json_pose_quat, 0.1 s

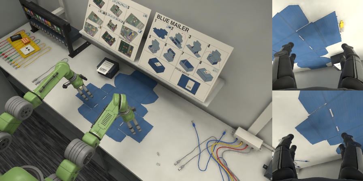R 667 -233 953, 22 -16 -96, 60 80 1, 126, tips 18 -74 147, 18 74 147, -18 74 147, -18 -74 147. L 709 145 955, 30 -22 -93, 60 80 0, 126, tips 18 74 147, 18 -74 147, -18 -74 147, -18 74 147. Base. Camera 108 -607 2168, 50 31 -81, 52 -85 0
{"right": {"position": [0.667, -0.233, 0.953], "rotation": [0.132, 0.315, 0.939, -0.041], "gripper": 0.126, "thumb": [0.018, -0.074, 0.147], "index": [0.018, 0.074, 0.147], "middle": [-0.018, 0.074, 0.147], "ring": [-0.018, -0.074, 0.147]}, "left": {"position": [0.709, 0.145, 0.955], "rotation": [0.181, 0.309, 0.932, -0.059], "gripper": 0.126, "thumb": [0.018, 0.074, 0.147], "index": [0.018, -0.074, 0.147], "middle": [-0.018, -0.074, 0.147], "ring": [-0.018, 0.074, 0.147]}, "base": [0.000, 0.000, 0.000]}

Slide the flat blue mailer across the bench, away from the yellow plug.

{"right": {"position": [0.680, -0.235, 0.918], "rotation": [0.075, 0.317, 0.945, -0.022]}, "left": {"position": [0.722, 0.142, 0.921], "rotation": [0.153, 0.314, 0.936, -0.053]}}
